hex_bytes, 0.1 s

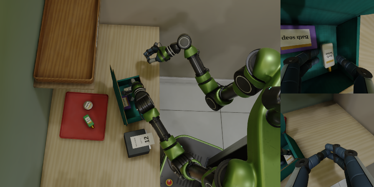R 123 1496 809, -69 67 26, 35 0 94, 0, tips 0 -1 141, 12 3 145, -12 3 145. L 40 1582 638, -26 90 35, -10 -39 91, 41, tips 0 30 146, 12 -28 146, -12 -27 147. Base. Camera 2468, 5 93 36, 100 -6 0

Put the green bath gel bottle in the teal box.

800800800800800800FFC8008008008008008008008008008077FB7F0800800800AC5800800800800800800800800800800800800
